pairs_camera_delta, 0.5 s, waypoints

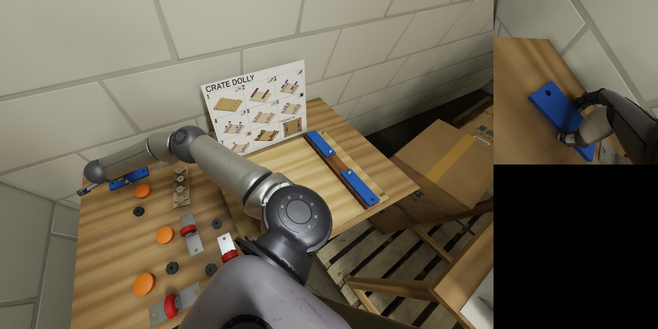R -468 49 659, 1 54 84, -48 -73 48, 43, tips 13 12 104, 20 67 105, 5 67 105, -9 34 52. Base. Head -54 57. Camera 594, 0 -54 -84

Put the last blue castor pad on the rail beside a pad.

position x=+15 y=-9 z=-32 rotation rx=-0.1 ry=-4.9 rz=-6.6 grip=-15 thumb thumb_x=+2 thumb_y=+23 thumb_z=-5 index index_x=-1 index_y=-13 index_z=-2 middle middle_x=+0 middle_y=-12 middle_z=-3 ring ring_x=+0 ring_y=+1 ring_z=-3 | base forward=+0 left=+0 turn_left=+0.0 | head pan=+0.1 tilt=+0.0
